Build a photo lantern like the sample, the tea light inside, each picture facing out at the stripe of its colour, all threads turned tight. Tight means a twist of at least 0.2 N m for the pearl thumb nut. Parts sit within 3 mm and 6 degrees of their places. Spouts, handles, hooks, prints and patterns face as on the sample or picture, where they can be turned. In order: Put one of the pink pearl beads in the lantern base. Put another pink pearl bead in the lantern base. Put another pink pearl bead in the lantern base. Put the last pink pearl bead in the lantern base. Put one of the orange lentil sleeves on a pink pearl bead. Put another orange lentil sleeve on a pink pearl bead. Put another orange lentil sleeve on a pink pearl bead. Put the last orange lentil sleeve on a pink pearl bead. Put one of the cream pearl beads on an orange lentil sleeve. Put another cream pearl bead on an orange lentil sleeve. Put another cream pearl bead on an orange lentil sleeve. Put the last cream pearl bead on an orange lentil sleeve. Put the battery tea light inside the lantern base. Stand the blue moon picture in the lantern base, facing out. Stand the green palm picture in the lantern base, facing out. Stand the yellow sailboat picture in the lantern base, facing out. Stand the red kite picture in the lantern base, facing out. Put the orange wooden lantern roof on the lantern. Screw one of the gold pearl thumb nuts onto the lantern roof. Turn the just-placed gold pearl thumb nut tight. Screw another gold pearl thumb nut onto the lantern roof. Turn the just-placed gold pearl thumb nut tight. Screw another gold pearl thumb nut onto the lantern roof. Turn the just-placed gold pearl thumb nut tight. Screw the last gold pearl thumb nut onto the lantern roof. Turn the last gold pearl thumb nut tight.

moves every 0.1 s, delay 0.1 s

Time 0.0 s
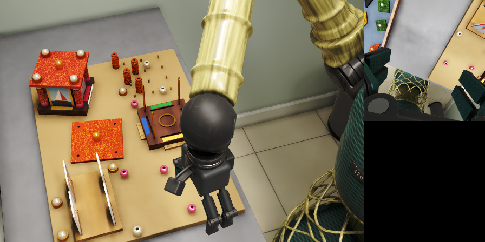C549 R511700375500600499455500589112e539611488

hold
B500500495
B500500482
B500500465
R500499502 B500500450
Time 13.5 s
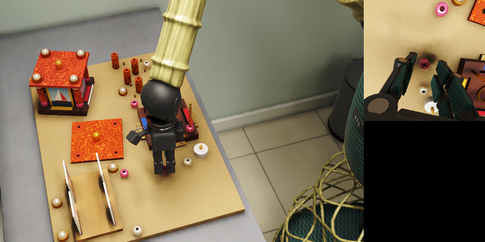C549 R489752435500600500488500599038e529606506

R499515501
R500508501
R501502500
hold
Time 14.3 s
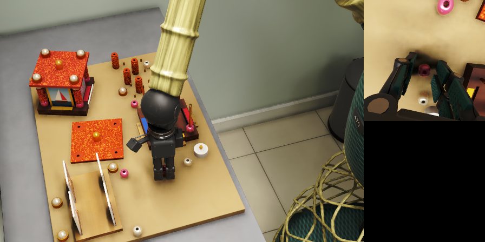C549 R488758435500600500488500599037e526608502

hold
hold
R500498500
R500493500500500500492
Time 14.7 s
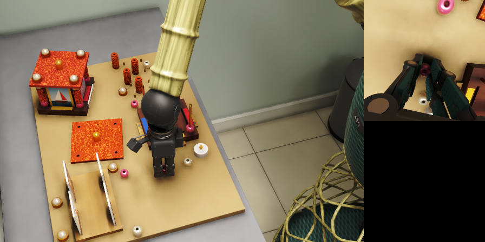C549 R488758435500600500488500599018e527608502

R500481500e506493512
R500467501
R499452504
R497443510e524478532
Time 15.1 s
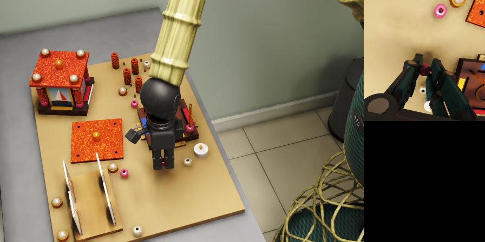C549 R488748436499600500488500599018e530605507

R492444524e524482544
R488452538e523487548
R487460544e521492547
R488468540e519496540
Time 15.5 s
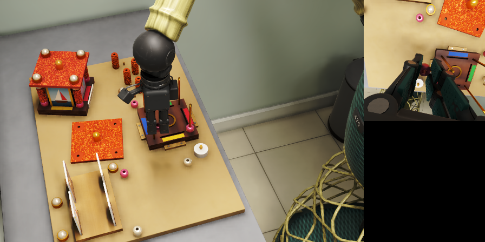C549 R484725448499600499488501599018e540596524

R491479528
R495489516
R498496507
R499500502
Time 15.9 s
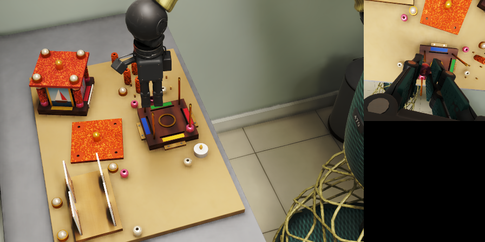C549 R481717458500600499488501599018e546595537

hold
hold
R501510499
R502520498
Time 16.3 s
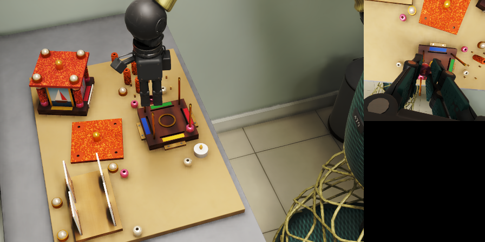C549 R481717459500600500489500599018e547595537

R501521497
R500514498
R500510500e494505500
R500509500
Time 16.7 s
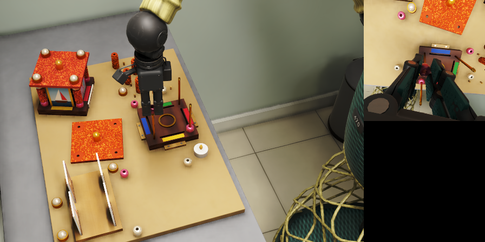C549 R481725458500600500488500599018e543597534

R500514500
R500521500
R500531500e485512492
R500538500e481515490
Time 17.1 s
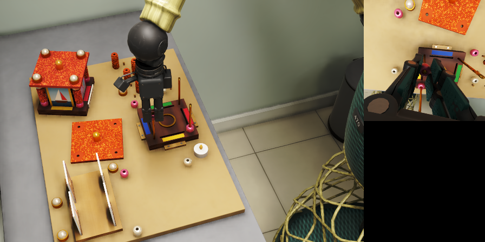C549 R481733458500600500488500599018e540599532

R500540500e482515488
R501537500e484515488
R501527500
R501516499
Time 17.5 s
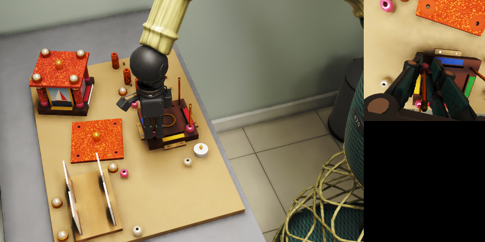C549 R481749458500600500488500599018e532606528

R501507499
hold
hold
R500500500500499500520
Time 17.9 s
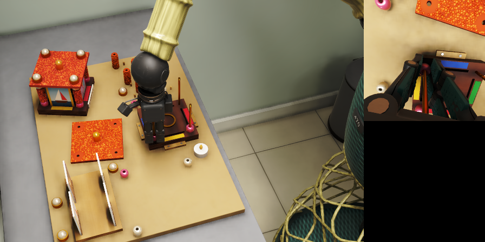C549 R481752458500600500489500599018e530608525

R500500500
R500500500500500500500
hold
R500499500
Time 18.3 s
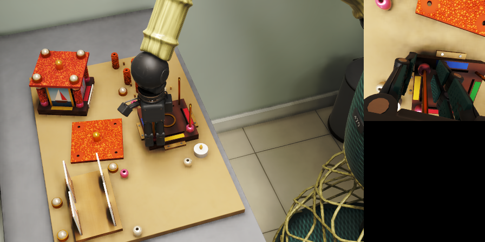C549 R481752458500600500488500599038e530608525

R500497500
R500494500
R501483500
R500471500
